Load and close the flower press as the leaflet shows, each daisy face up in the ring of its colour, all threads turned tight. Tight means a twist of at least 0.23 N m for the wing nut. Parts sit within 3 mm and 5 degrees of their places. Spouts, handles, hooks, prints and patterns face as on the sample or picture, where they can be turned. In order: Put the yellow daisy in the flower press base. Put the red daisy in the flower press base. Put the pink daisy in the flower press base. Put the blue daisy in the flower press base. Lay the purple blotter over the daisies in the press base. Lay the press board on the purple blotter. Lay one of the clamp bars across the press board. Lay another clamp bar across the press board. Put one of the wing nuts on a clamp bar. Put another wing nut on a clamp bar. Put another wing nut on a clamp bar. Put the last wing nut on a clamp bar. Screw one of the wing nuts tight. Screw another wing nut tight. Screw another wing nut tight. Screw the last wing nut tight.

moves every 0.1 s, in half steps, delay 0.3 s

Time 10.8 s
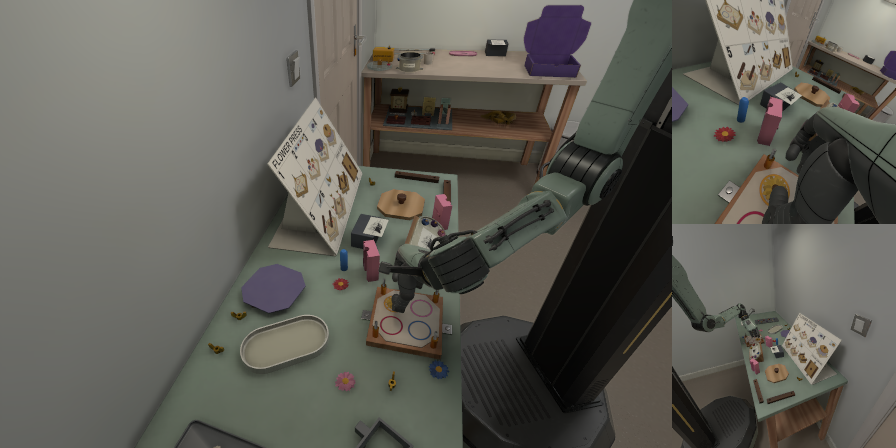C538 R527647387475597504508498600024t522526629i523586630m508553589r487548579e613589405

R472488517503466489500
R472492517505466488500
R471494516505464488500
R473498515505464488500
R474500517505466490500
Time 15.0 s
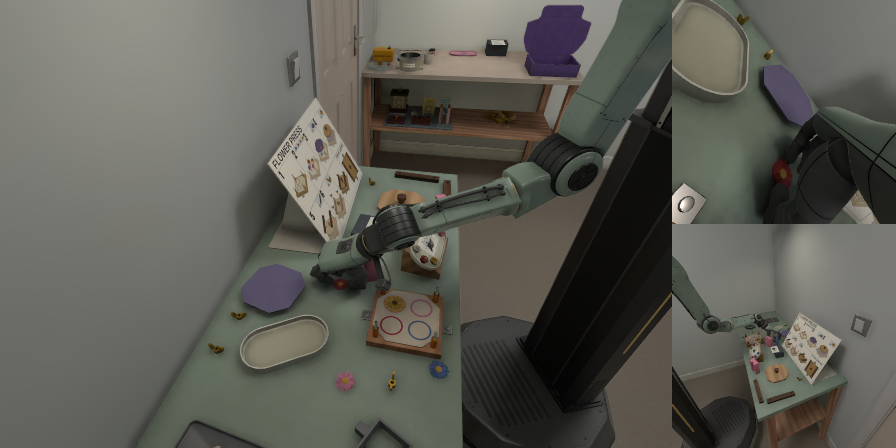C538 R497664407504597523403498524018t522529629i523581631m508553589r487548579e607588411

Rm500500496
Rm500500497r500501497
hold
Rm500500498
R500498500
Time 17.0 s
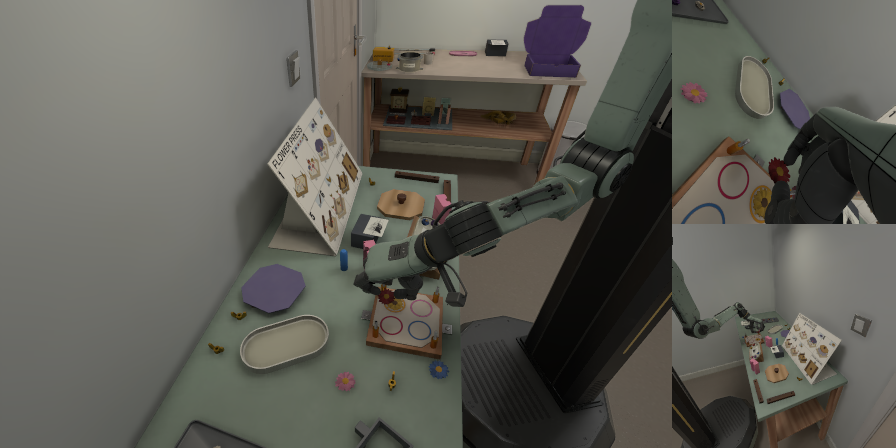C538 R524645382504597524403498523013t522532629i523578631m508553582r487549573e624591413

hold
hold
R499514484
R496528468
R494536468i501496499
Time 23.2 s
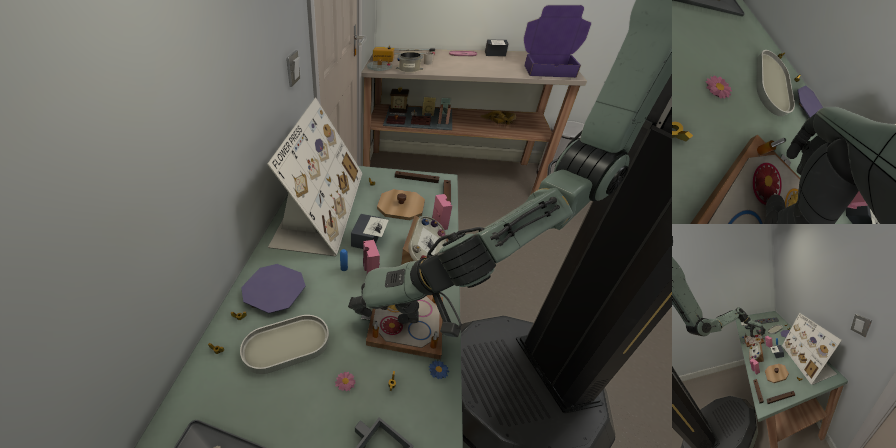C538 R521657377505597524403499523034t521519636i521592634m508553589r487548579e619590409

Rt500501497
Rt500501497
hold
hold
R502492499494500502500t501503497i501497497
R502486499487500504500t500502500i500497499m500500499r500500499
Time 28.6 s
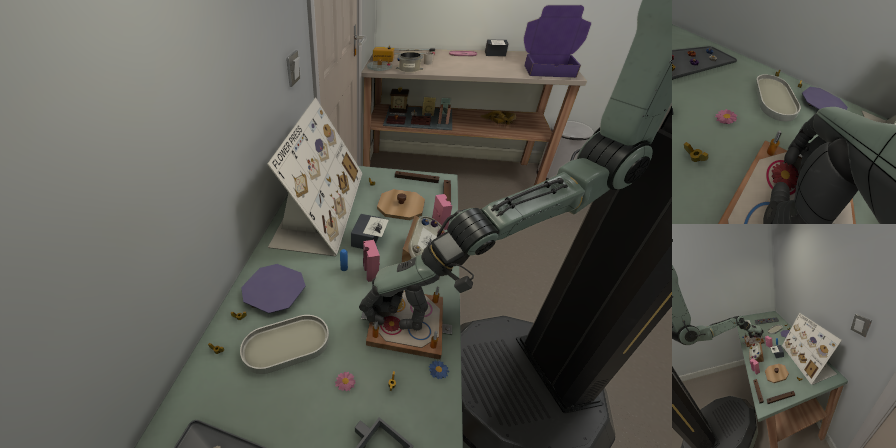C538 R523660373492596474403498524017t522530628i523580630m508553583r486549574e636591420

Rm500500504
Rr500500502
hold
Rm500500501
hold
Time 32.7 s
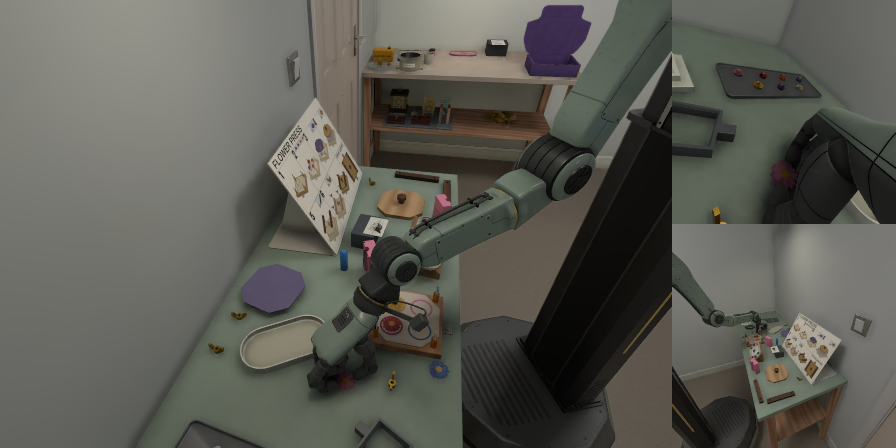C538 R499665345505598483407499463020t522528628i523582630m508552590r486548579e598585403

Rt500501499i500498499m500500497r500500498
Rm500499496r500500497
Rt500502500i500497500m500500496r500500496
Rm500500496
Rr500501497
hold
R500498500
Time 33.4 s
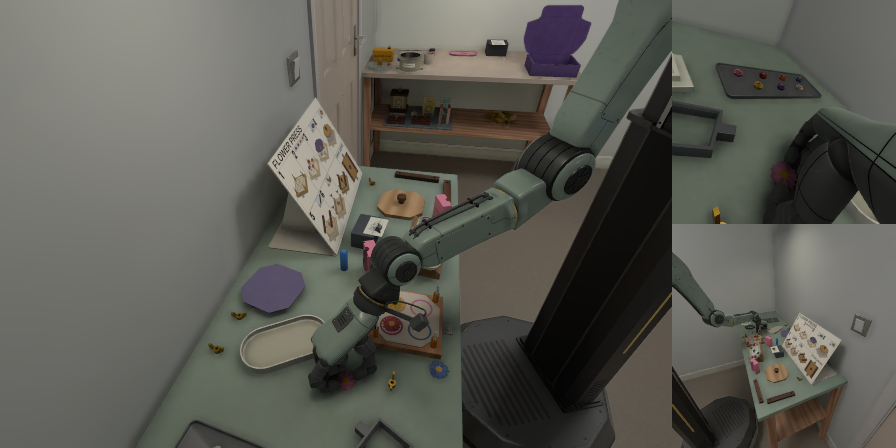C538 R499665345505598483407498463017t523530628i523580631m508552585r486548576e598585403

R500480500
R500456500
R501434502501498502500
R507420508503494501500
R519424521501482504500
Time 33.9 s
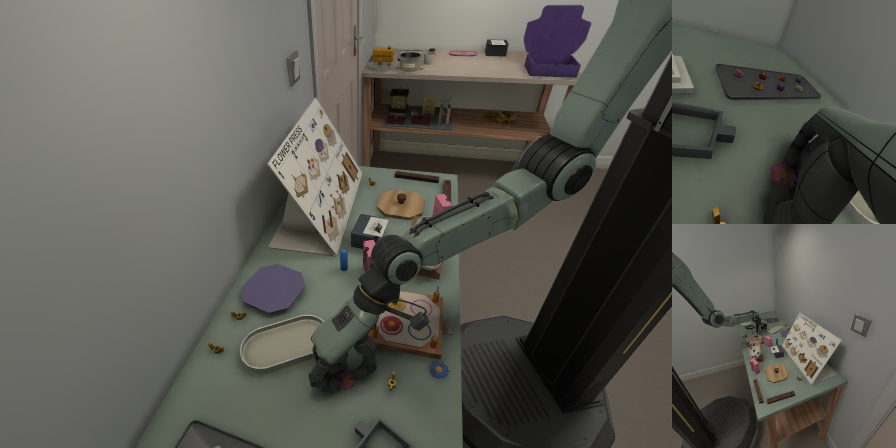C538 R499662345505598483407498463017t523530629i523579631m508552583r486549573e599585404

R533440536502472508500
R541458548502466508500
R544472553500462506500
R547486554499462504500
R547494554501462502500
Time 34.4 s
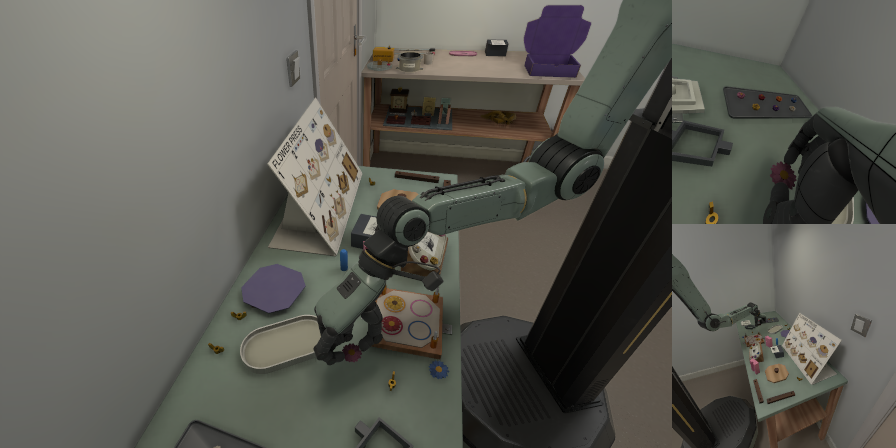C538 R504644351502599485414494449017t523530629i523580631m508552583r486549573e608588409

R545500555500460500500
R544502553499460498500
R545502555501462496500
R546506557502462493500
R548510556503460491500
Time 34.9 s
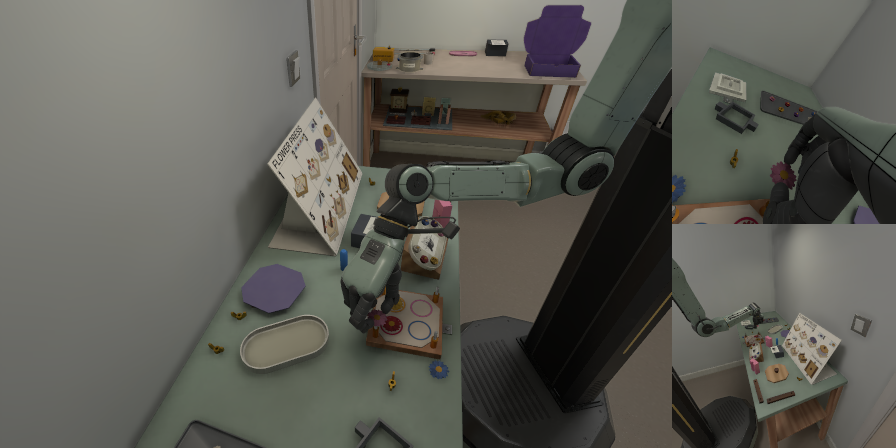C538 R517641366504599486438491422017t523530629i523580631m508552583r486549573e614590415

R548512556505462490500
R541518550505468490500
R532524540504474492500
R518518522503486495500
hold
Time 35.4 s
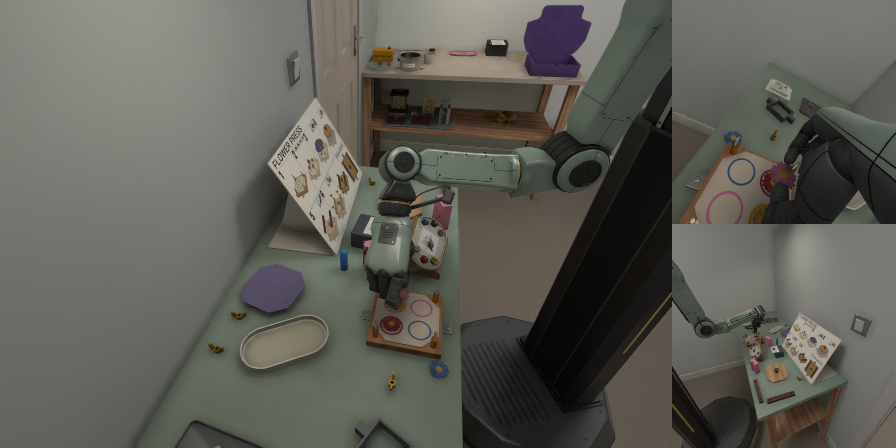C538 R530643381513599491468496405017t523530629i523580631m508552583r486549573e613590417

R500500500
hold
R504502499
R520514496
R535528493
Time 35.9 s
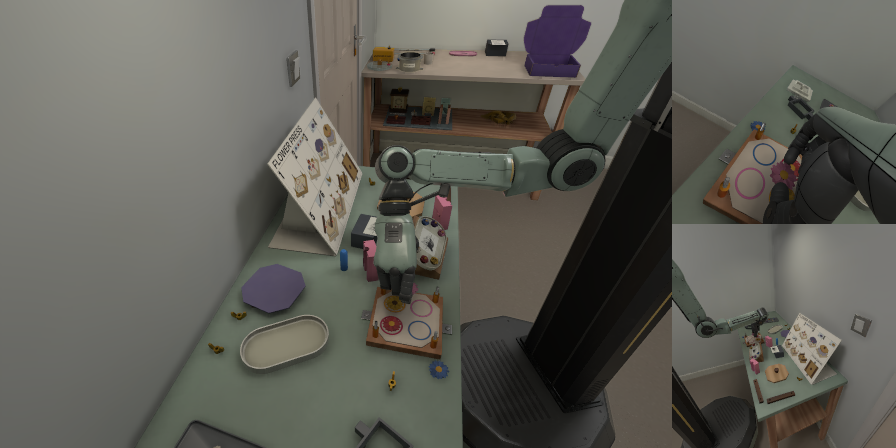C538 R533645385517598494476498403017t523530629i523580631m508552583r486549573e612589418

R537536492
R530538495
R514538498
R504534499
R498528501
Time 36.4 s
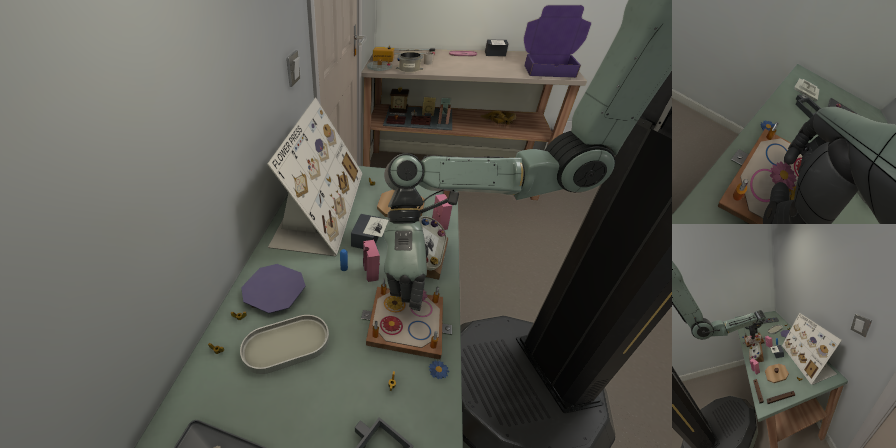C538 R540652383517598494476498403017t523530629i523579631m508552583r486549573e619590417

R500520500
R500510500
Rt499502499i501496498m500500499
R500500500
hold
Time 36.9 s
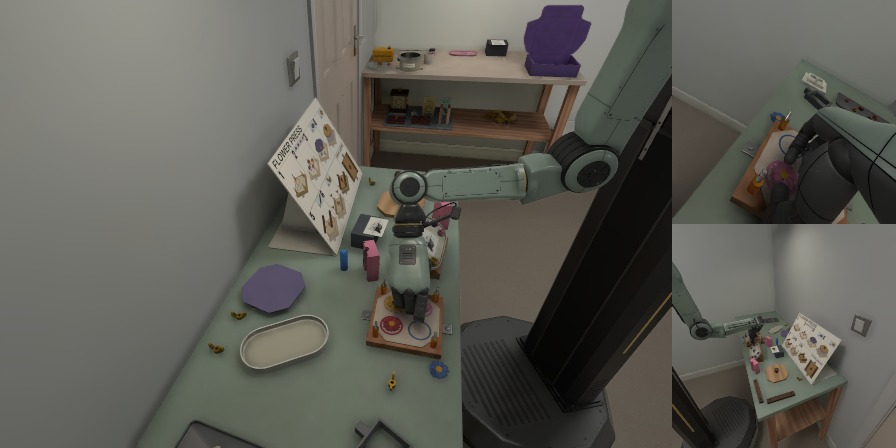C538 R541659383517598494476498403016t523530629i523579631m508552583r486549573e619590417

Rt499501500i500497499
Rt500501500i500499500
Rt500499500i500501500
hold
Rt501498500i500502500
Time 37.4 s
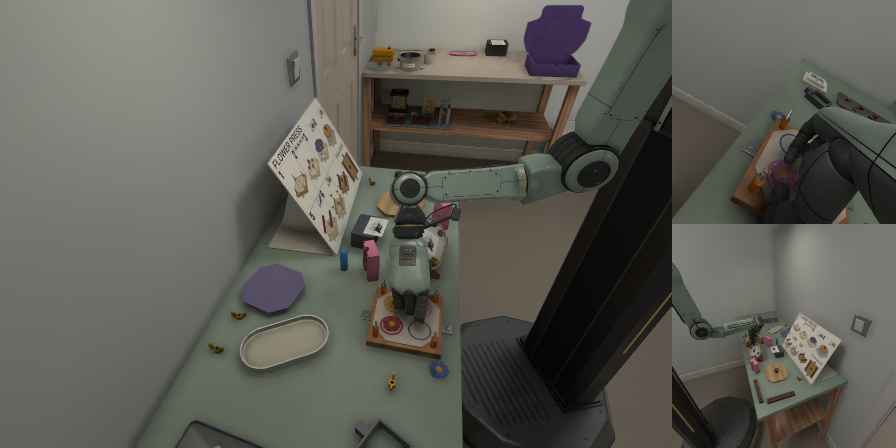C538 R541659383517598494476498403016t522531629i523579630m508552582r486549573e619590417

Rt500496500i499505500m500500503r500500502
Rt500495500i499507500m500500505r500499504
Rt499497500m500500506r500499505
Rt500499500
Rr500500502
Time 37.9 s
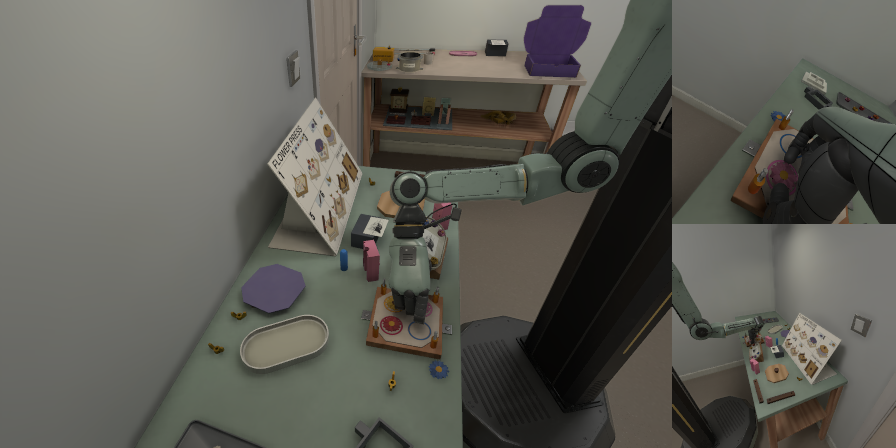C538 R541659383517598494476498403020t522528629i523582631m508552584r486549574e619590417

Rm500500501r500500501
Rr500500501
Rm500500501
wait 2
R500474500
R501450496500502500500
R501446479501512502500
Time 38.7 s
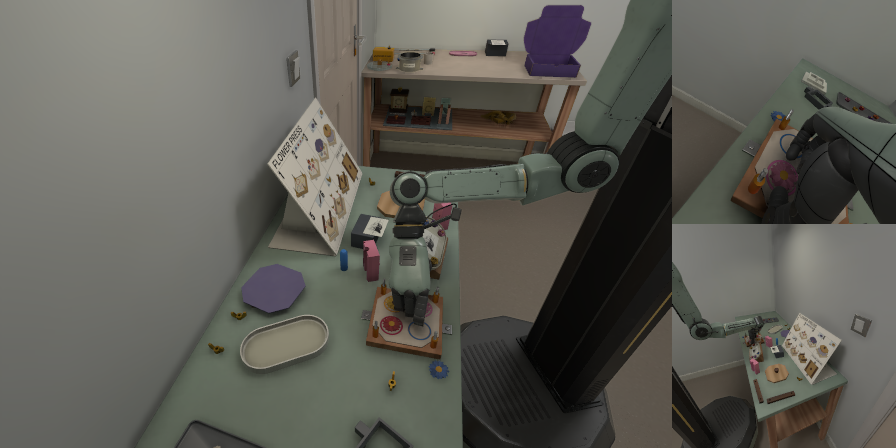C538 R541659383517598494476498403025t522526629i522587631m508552590r486548580e619590417

R502456461501522502500
R504472446501530502500
R501484439501536502500
R502494436501538504500
R503498438501540504500
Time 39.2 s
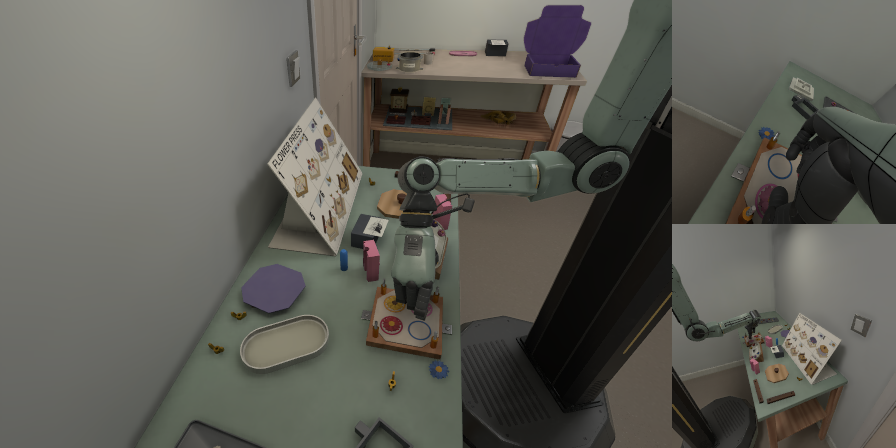C538 R541648375514599493462499408025t522526629i522587631m508552590r486548580e626591417

R503502438501540504500
R502506436501538504500
R502514447499530504500
R501520464499524504500
R501516483
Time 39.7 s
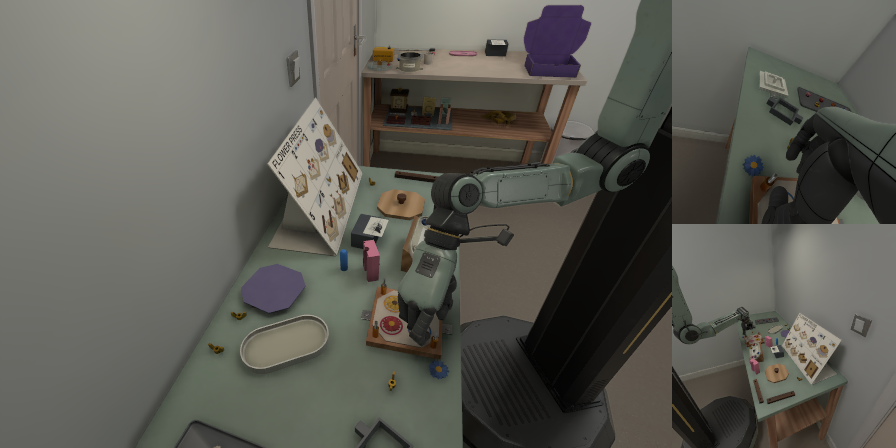C538 R541647358509599491431500428025t522526629i522587631m508552590r486548580e634591419

R500506494498504501500
hold
R500500500500500500500
hold
R502504499t500499500i500501500
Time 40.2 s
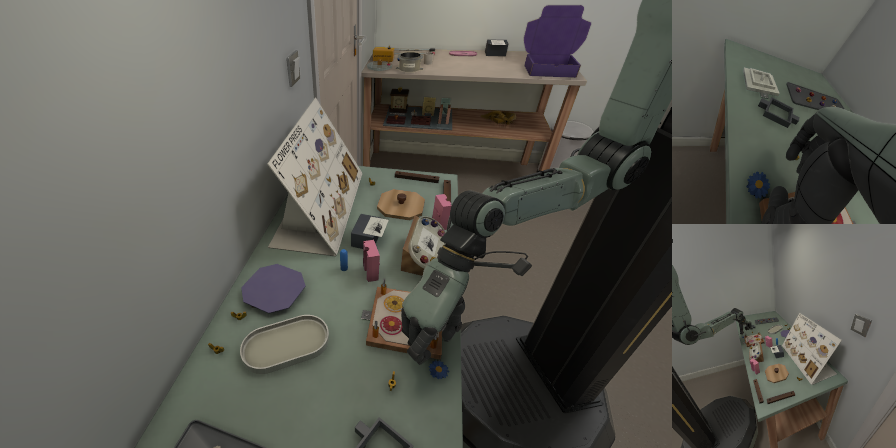C538 R541650353506599490423498436025t522526629i522587631m508552590r486548580e635591420

R506526494t500497500i500502500
R511550488
R510556486
R507550489
R504540494
R503528497
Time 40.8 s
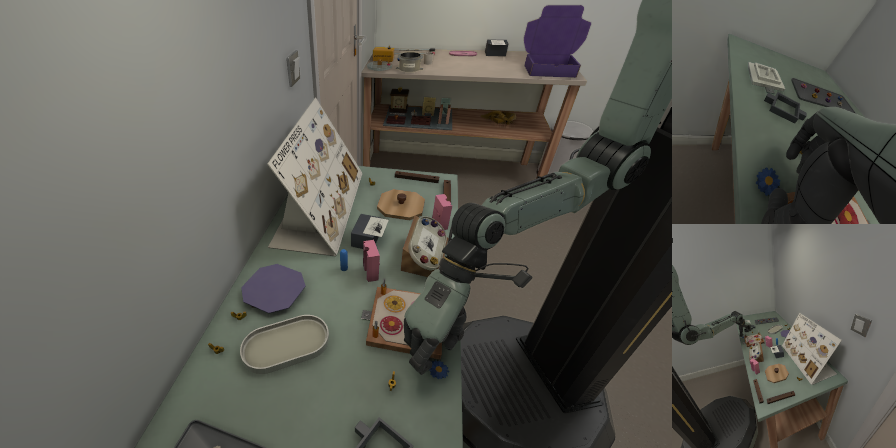C538 R543659351507599490423499436028t522523629i522589631m508552590r486548580e635591420

hold
R500504500
hold
Rt499500500
Rt500501500i500498500
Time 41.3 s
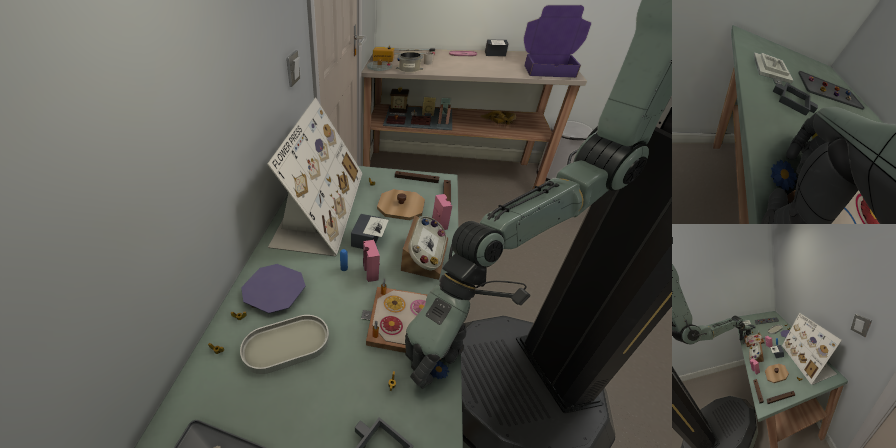C538 R544665350506599490423498436028t522523628i522589631m508552590r486548580e634591419

Rt500504500i500495500
hold
Rt500505500i501495500
Ri501495500
Rt500504500i501495500
Ri500495500
Rt500499500i500499499
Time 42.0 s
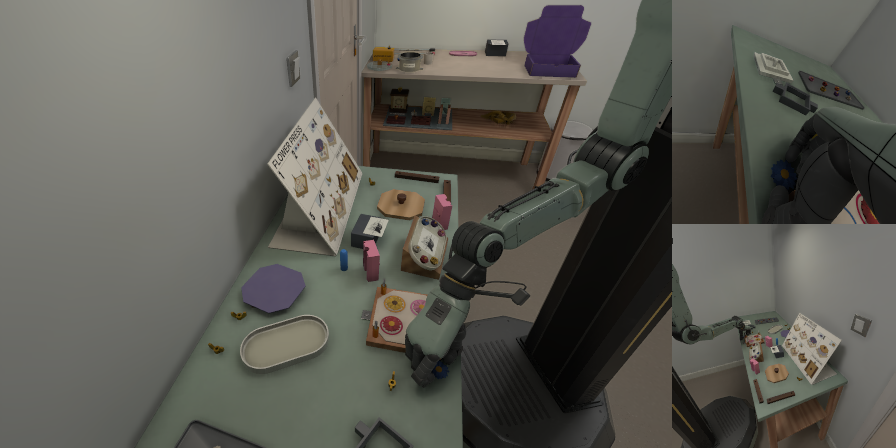C538 R544665350506599490423498436021t522527628i523582630m508552590r486548580e634591419

Rt500501500i500498499m500500498r500500498
Ri500499499m500500496r500500497
Rt500502500i500498500r500500496
Rm500500496r500500497
Rm500500497r500501497
R500498500i501497499m500500497
R500480500
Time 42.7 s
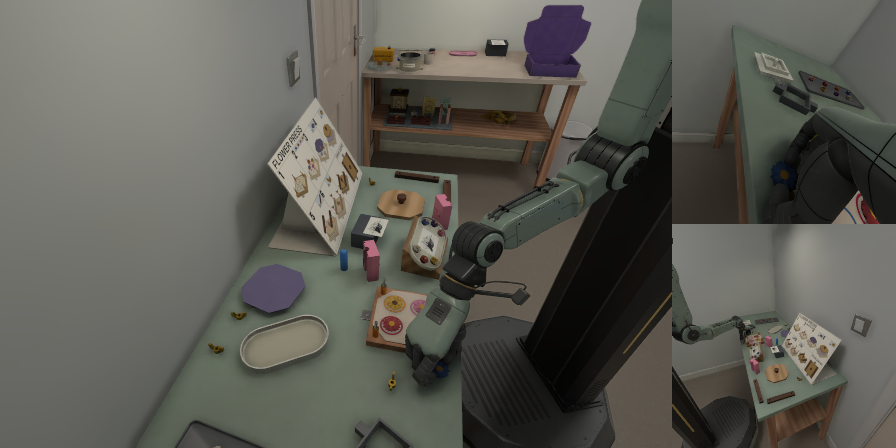C538 R544665350506599490423498436018t523529628i523580630m508552586r486548576e634591419

R498454501
R497424505500502500500
R495406512500504500500
R486412536500508500500
R474432563499512498500
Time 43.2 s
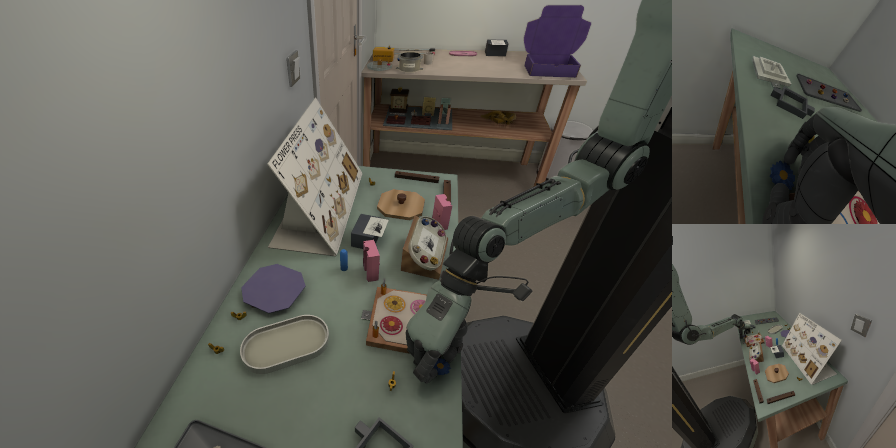C538 R544658350506599490423498436017t523529629i524579630m508552583r486549574e635591420

R465466587501514497500t500502500r500500499
R461498595502514499500
R468520582500512500500
R475528561502508499500
R487520532502504499500
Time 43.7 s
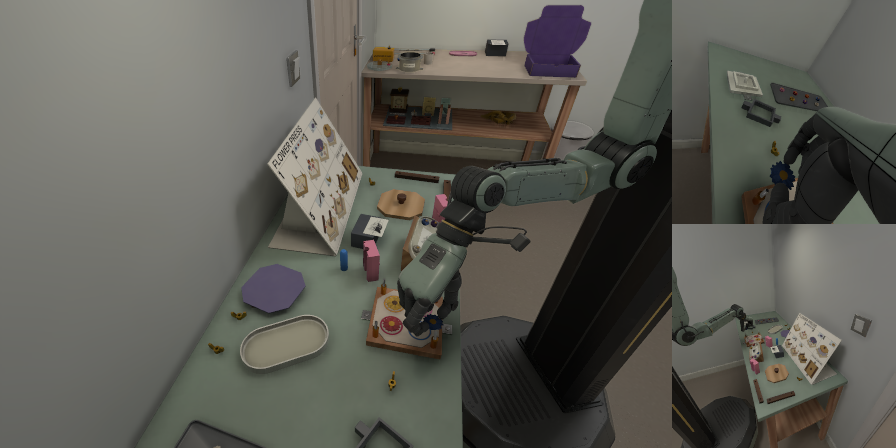C538 R538641365505599489417498444017t523530629i524579630m508552582r486549573e638591420

R495506510t500502499i500497500
hold
hold
R510516484
R519530469
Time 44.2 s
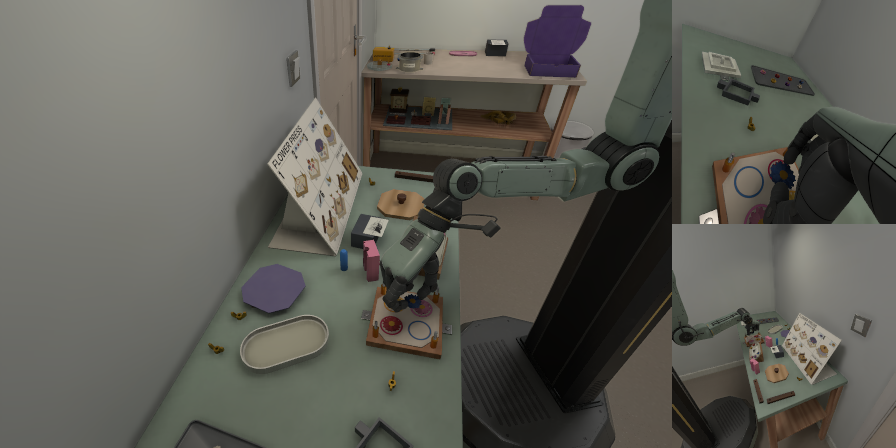C538 R533645376505599488415498448015t523531629i523579631m508552582r486549573e638591419

R521536468
R515538476
R508538487
R503534497t499502499i500496498
R501528502
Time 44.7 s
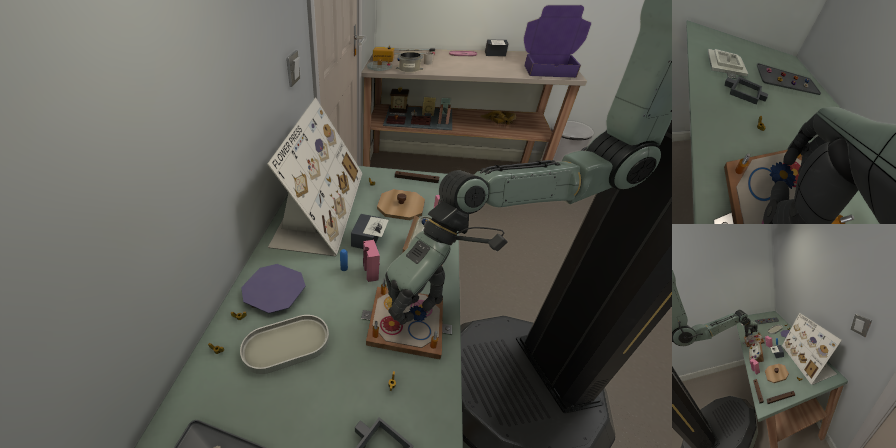C538 R537652371505599489415499448015t523532629i523578631m508552582r486549573e640591420

R498520501
R500512500
hold
hold
hold
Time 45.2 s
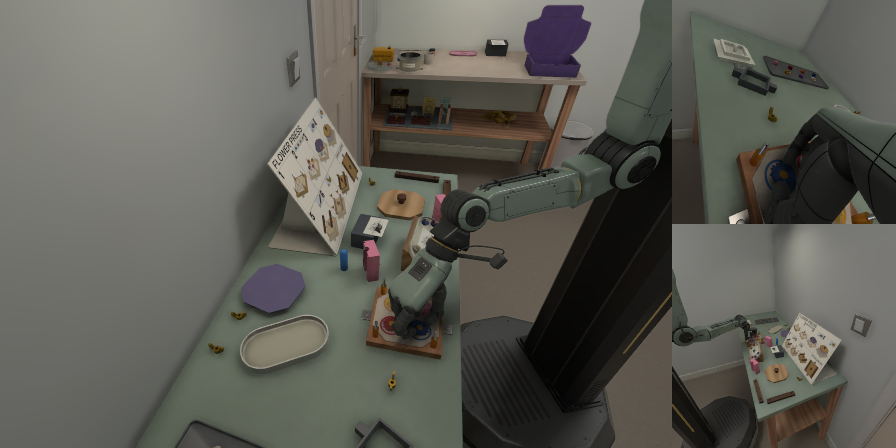C538 R537659370505599489415499448014t522532629i523578631m508552582r486549573e639591420

Rt500501500i500498500
Rt500499500i500501500
hold
Ri500502500
Rt500497500i499505500m500500502r500500502
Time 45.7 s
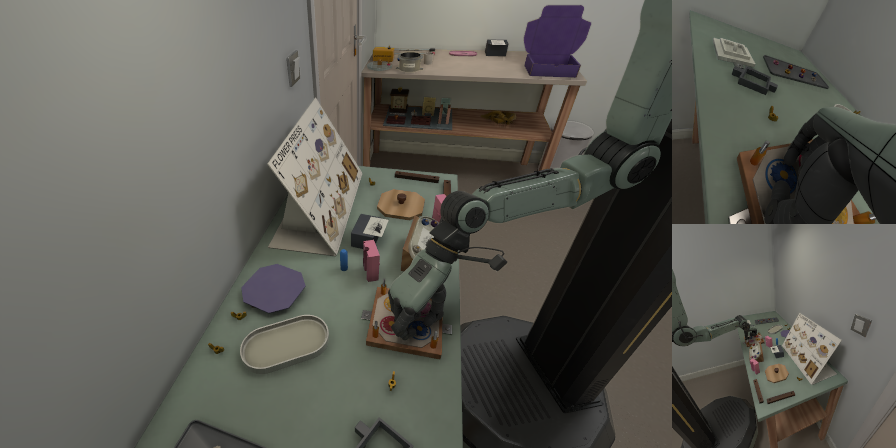C538 R537660370505599489415498448013t522533629i523577631m508552582r486549573e639591420

Rt500494500i499507500m500500504r500499504
Ri499507500m500500505r500499505
Rt500497500m500500504r500499504
Rm500500503r500500503
hold
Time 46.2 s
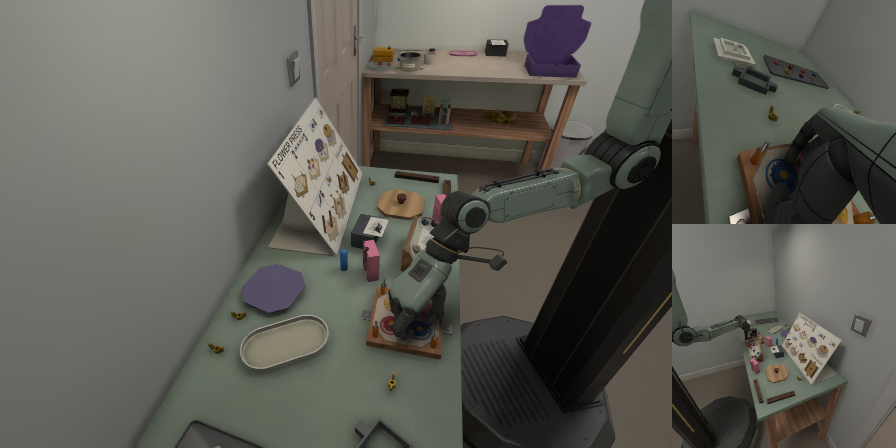C538 R537660370505599489415498448021t522528629i523583630m508552585r486549576e639591420

hold
hold
R500472500
R500442500m500500501
R500420500
R500408500
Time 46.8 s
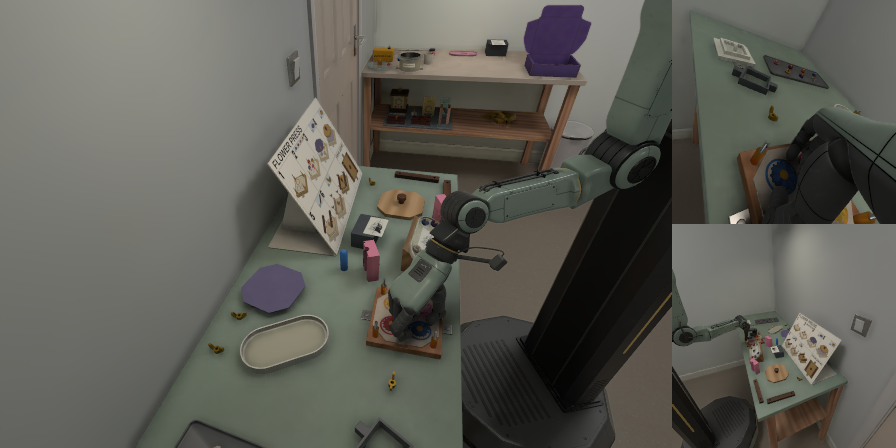C538 R537657370505599489415499448024t522526629i522586631m508552589r486548579e640591420

R498402501
R497402499
R499410498
R500422500
R500454500
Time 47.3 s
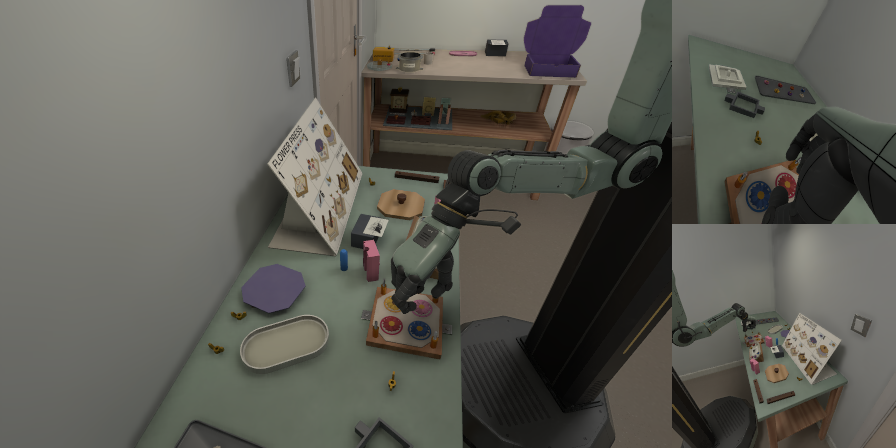C538 R537633370505599489415498448024t522526629i522586631m508552590r486548579e639591420

hold
hold
hold
hold
Rt500495506i499509503m500502505r500500502
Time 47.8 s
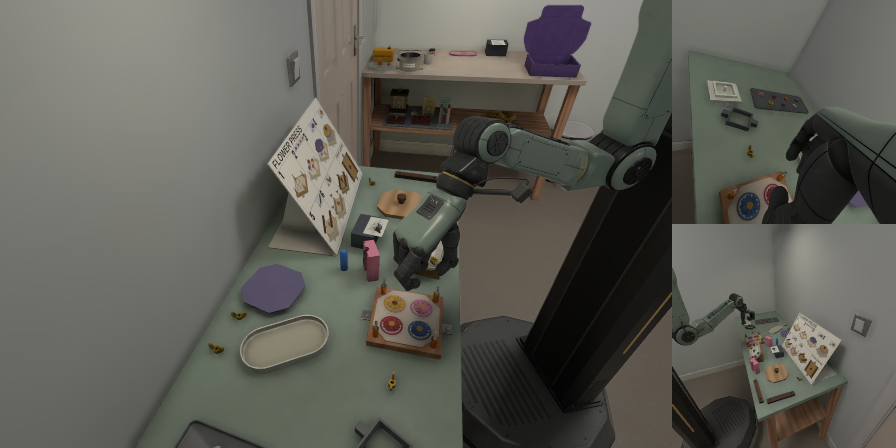C538 R537622370505599489415498448024t522526629i522586631m508552590r486548579e637591419

Rt500477515i500531506m498516527r500501515
Rt499455514i502554501m497556545r497529546
Rt497442495i505554493m497586534r495582550
Rt496454484i506534490m499586508r497602526
R500498500t497474482i504517492r500572500
Rt500491491m501522492r502535487
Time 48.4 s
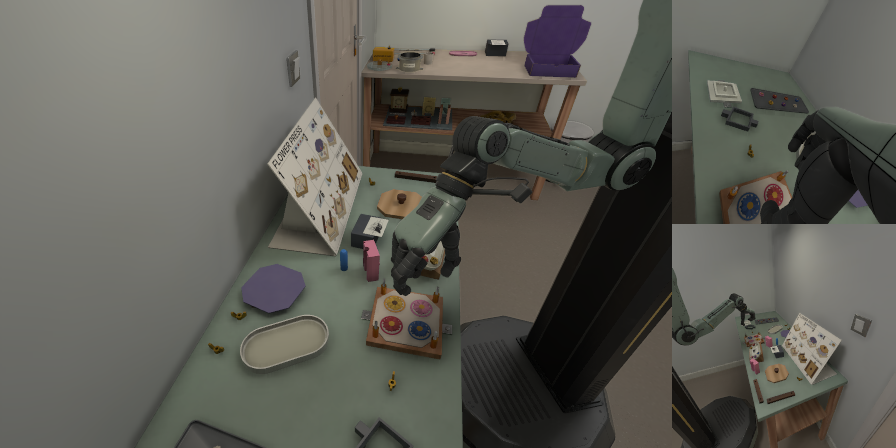C538 R537622370505599489415499448093t522494645i522629636m505584630r485559613e637591419

Rt501497496r501513493
Rm500502499
Rt500499499i500501500r500503498
B501500494
B504500484
